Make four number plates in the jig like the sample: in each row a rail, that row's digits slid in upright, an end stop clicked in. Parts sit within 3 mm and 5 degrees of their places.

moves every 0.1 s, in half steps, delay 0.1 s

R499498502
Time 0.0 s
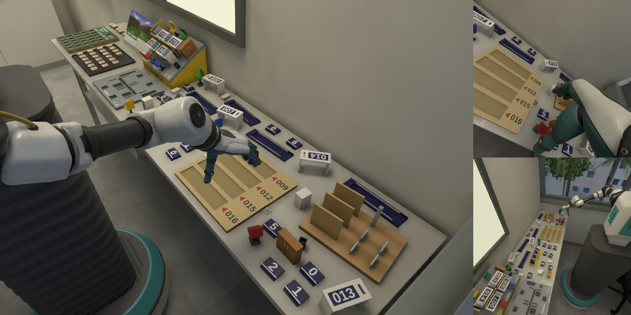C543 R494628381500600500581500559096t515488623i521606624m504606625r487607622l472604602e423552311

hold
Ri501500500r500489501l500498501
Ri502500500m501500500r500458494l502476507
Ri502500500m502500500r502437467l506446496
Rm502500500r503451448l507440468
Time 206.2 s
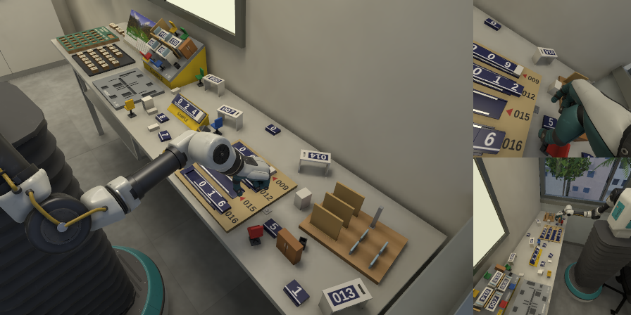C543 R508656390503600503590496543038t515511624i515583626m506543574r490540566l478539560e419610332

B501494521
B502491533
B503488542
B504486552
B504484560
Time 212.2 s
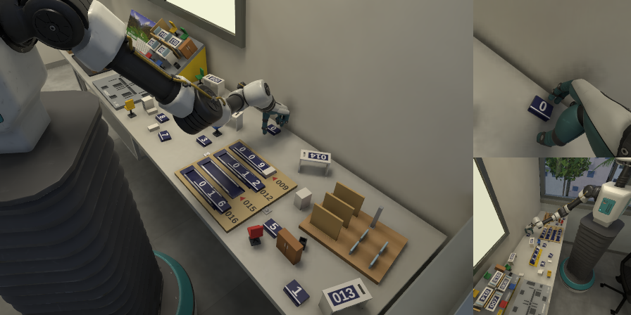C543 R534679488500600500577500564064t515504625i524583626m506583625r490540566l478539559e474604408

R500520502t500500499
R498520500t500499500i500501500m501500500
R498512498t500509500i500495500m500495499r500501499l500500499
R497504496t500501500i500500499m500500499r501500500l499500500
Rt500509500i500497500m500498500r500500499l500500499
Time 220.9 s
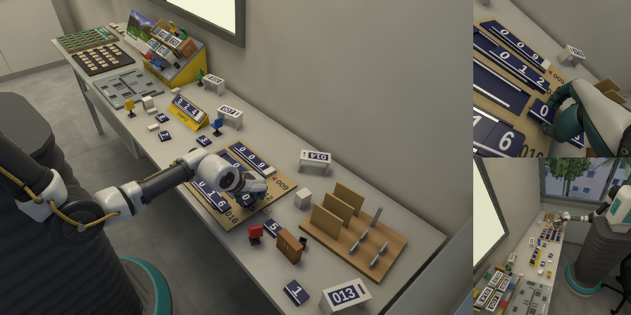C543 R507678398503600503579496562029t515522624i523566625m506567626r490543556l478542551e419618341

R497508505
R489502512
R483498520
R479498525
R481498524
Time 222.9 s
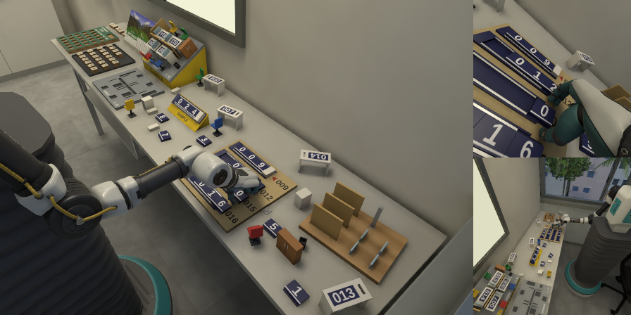C543 R502681405504600503577495564056t515510624i523581626m506580626r490541559l478541553e416619346

Rr500500504
R498494499l500500502
R498472496t500500499r500500502
R502446492t500505500
R509424477500502500500t500506501l500500502
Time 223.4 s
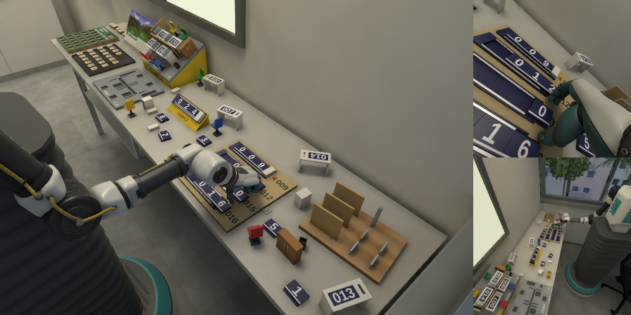C543 R503677404504600502576495564059t515507624i523581626m506581626r490540565l478540557e416619346

R514414460t500505501
R522422439499502502500
R530434420499502502500l501499501
R533454411499504502500
R537466404499504502500
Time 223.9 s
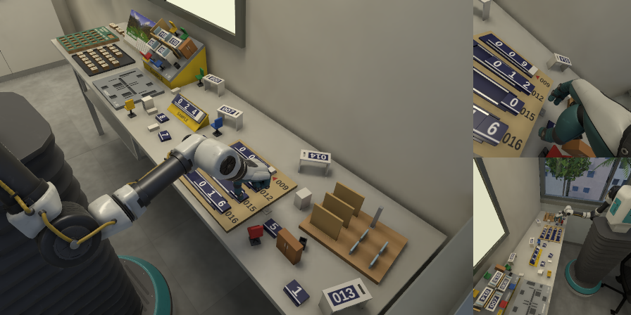C543 R509658389504600502578496563054t515512625i523581626m506581626r490540566l479539560e422616330

R537480404499504502500
R539486400499504502500
R539494400499504502500
R538498402499504502500
R538506402499504502500
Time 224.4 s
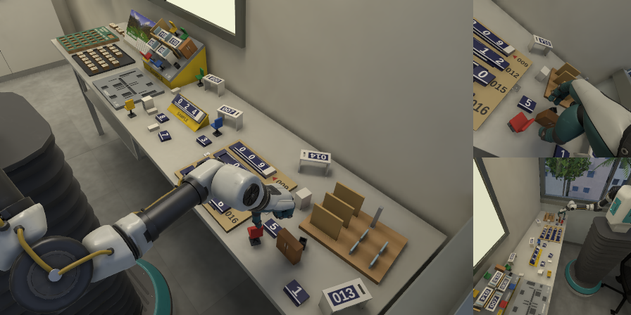C543 R519655362502600501580498560054t515512625i523581626m506581626r490540566l479539560e432601304

R538514402499504502500
R537526404
R536538410497504501500
R530554425
R521566443
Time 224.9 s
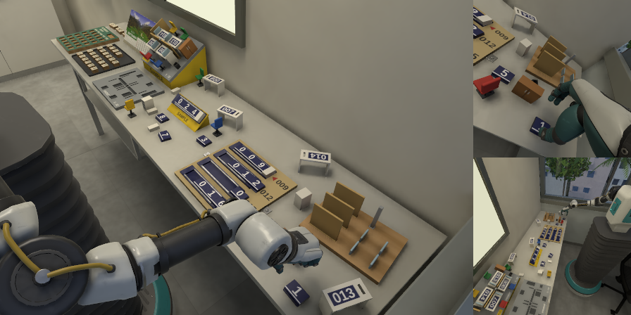C543 R530663337500600500582500557054t515512625i523581626m506581626r490540566l479539560e438589295

R509566468500502500500
R503554488
R499528497
R499506502
hold
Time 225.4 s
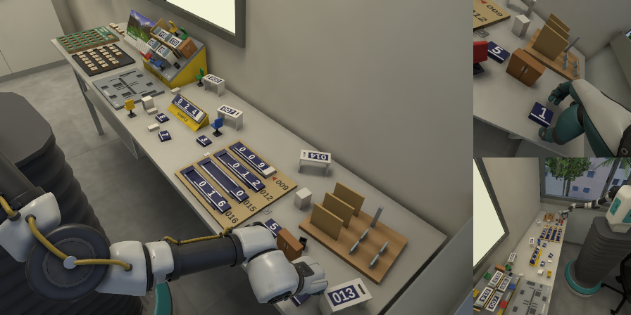C543 R532676330500600501583500556054t515512625i523581626m506581626r490540566l479539560e440596305

hold
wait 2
R496494502
hold
R496494502
hold
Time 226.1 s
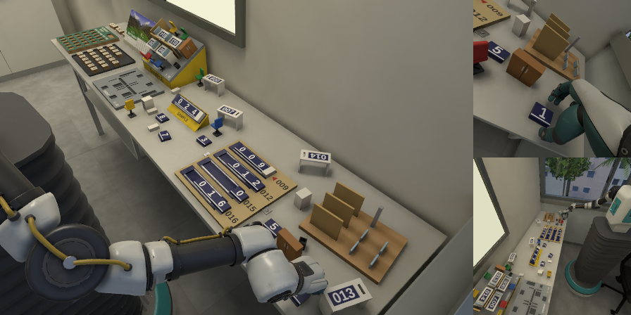C543 R532676330500600500583500556054t515512625i523581626m506581626r490540566l479539560e440596305

hold
hold
R497506501
R497518501
R498526503
R498526503
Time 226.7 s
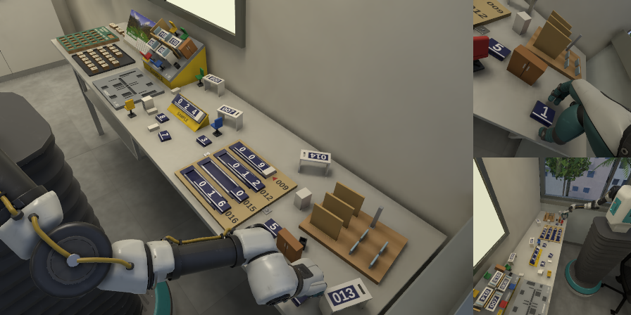C543 R532679330500600500583500556054t515512625i523581626m506581626r490540566l479539560e440597307

R496520502
R496514502
hold
R497498501
hold
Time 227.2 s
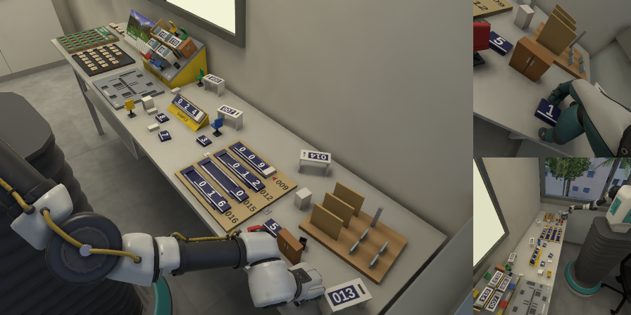C543 R532684330500600500583500556054t515512625i523581626m506581625r490540566l479539560e442598313

hold
Rt499512500i500488500m500488500
hold
Rt500512500i500487500m500487500
Rt500511499
Rt500502499i500499499m500499499
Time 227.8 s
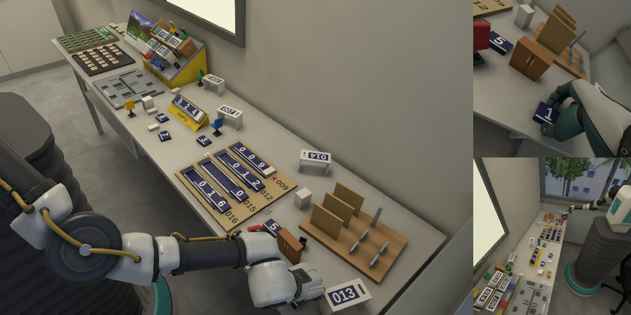C543 R532684330500600500583500556033t515521625i523568626m506569626r490540566l479539560e442598313

Rt501508498i500497499m500497498r500500499l500500499
R496486502i500497499r500500498l500500498
R496460502t501510498i500495499m500495499r500500497l500500498
R497430510t500510498i499494499m500495499l500500498
R491410520t500510498m500494499r500501498l500501498
R483404537500498500500t501512498i499494499m500493498r499501498l500501498
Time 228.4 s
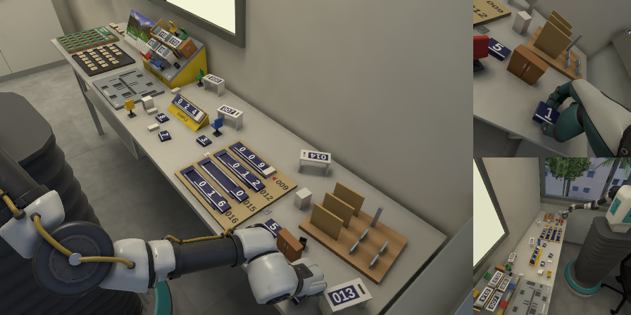C543 R532677331500600500583500556031t515522624i524567625m506568625r491540563l479539558e440596306

R478408554t501513497i499493498r499501498l500501498
R473424570500498500500t502515497i499492498m499492497r500501498l500501498
R468440583
R465458593503498499500t502517496i499492498m500491497r500501498l500500499
R463474599
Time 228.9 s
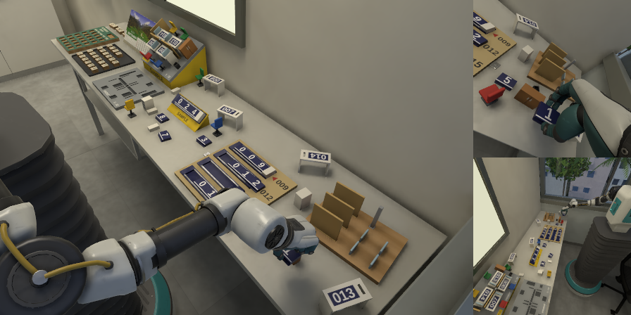C543 R526656346501600500582500558030t515522624i523567625m506568625r490542560l478541554e437589295

R464486602t502519495i499491497m500490496l500500499
R463494603501498498500t502520495i499490497m499489496r500500499l501501498
R462504601t502521494r500500498
R463514599501498498500t502522494i499489497m499488495
R465528596t502523494m500487495l500500499
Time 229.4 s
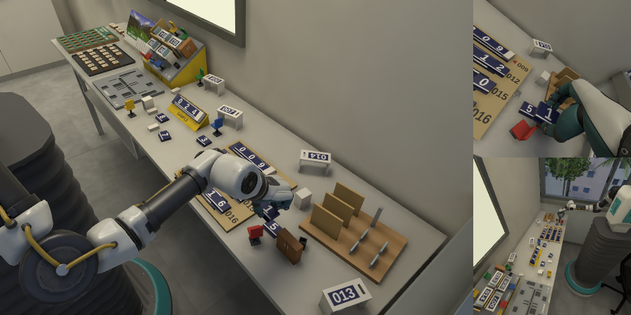C543 R517653372502600501581498559030t515523624i523566625m506568626r490542558l479541552e431605310

R467544589501498498500
R471560573
R479574557501498498500t503524494i498489497r500501499
R486574536
R491564516
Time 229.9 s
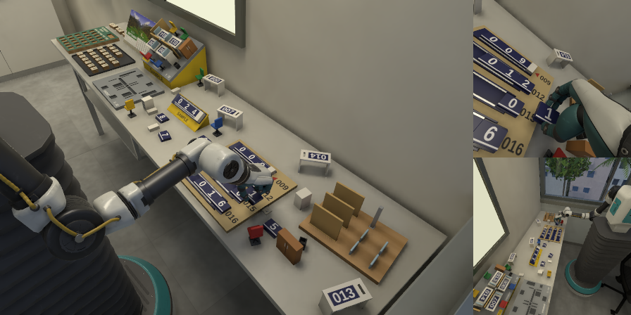C543 R509667394503600502580497560029t515523624i524566625m507568626r490542557l478541552e422617335

R495542504
R497518501500500500500
hold
hold
hold
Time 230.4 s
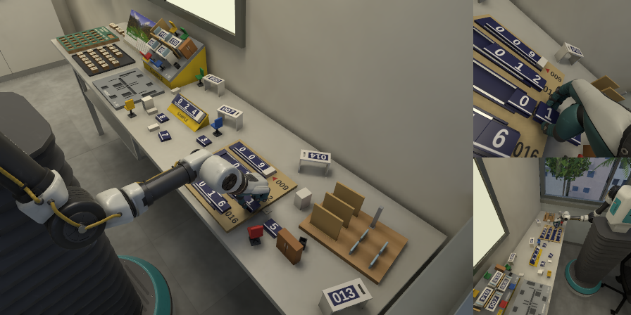C543 R508677396503600502580497560029t515523625i523566625m507568626r490543556l478541551e420618340

hold
R498496499
R499496497
Rm499486494
R500498500
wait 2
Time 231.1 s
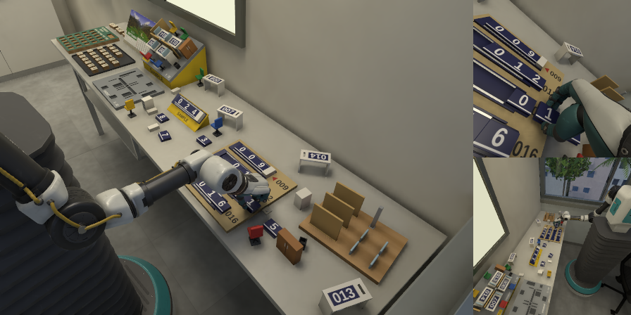C543 R509677395503600502580497560029t515523625i523566625m507568626r490543556l478541551e420618340

R498504503501500498500
R500514504504502498500
R498514503
R494510506
R487502518
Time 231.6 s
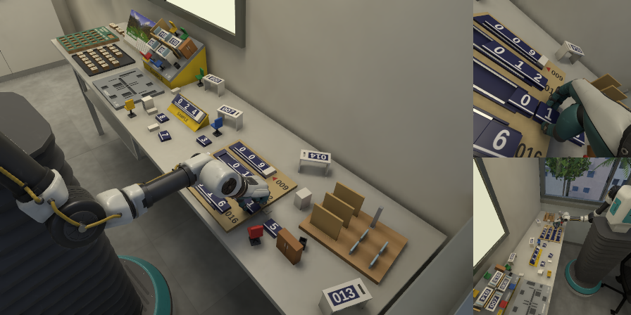C543 R509680396504600504580495559029t515523625i523566625m507568626r490543556l478541551e420618341

R478498529
R473498535
R471498534
R478498526
R485498517
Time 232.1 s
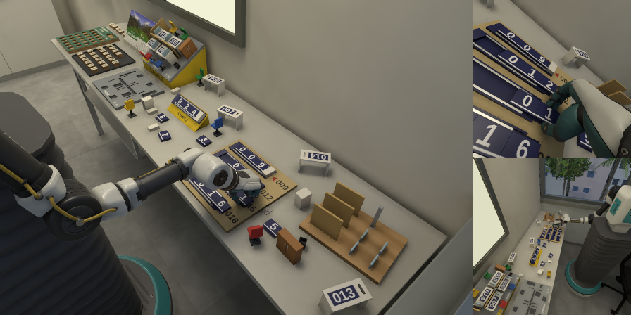C543 R503681404504600503580495559029t515523625i523566625m507568626r490543556l478541551e416619346

R492498509
hold
hold
Rt503518496i499491498m499489496
Rt501506499i500497499m500496499
Rt500499500i500501500m500501500
